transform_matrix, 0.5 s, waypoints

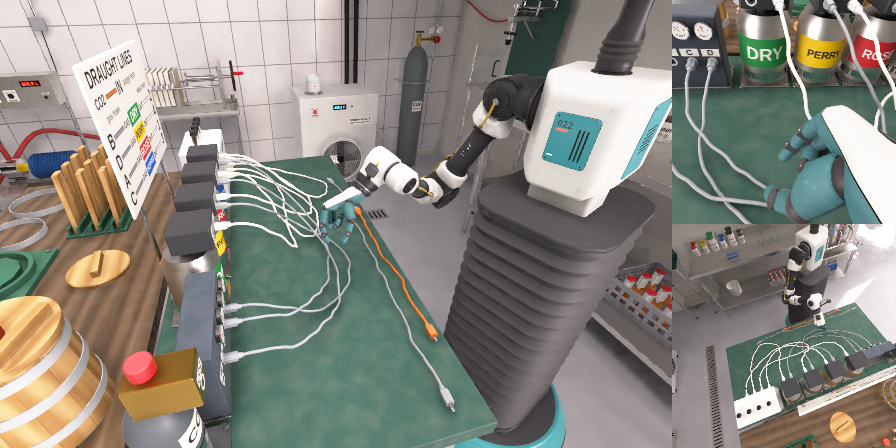R 467 -309 929, 35 37 -86, 70 -71 -2, 15, tips 15 26 124, 15 68 125, 6 43 74, -10 40 66, -21 39 59. Base. Camera 879 255 1444, -49 -67 -56, -80 60 -1
matrix: 0.620 0.701 0.354 0.467 0.595 -0.713 0.371 -0.309 0.512 -0.019 -0.859 0.929; gripper: 0.015; thumb: 0.015 0.026 0.124; index: 0.015 0.068 0.125; middle: 0.006 0.043 0.074; ring: -0.010 0.040 0.066; little: -0.021 0.039 0.059
base: 0.000 0.000 0.000

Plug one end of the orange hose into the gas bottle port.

matrix: 0.620 0.700 0.353 0.467 0.596 -0.713 0.369 -0.308 0.510 -0.019 -0.860 0.929; middle: 0.006 0.044 0.074
base: -0.014 0.133 0.000
